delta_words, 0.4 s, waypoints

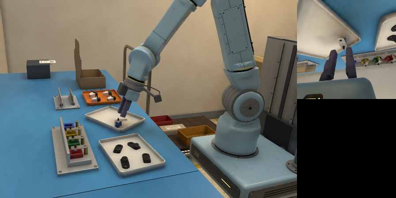R -65 362 868, -32 94 -12, 35 0 -94, 22. Camera 419, 2 34 94, 100 -5 0

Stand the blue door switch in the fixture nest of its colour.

R left 9 down 26 near 5 cw 1
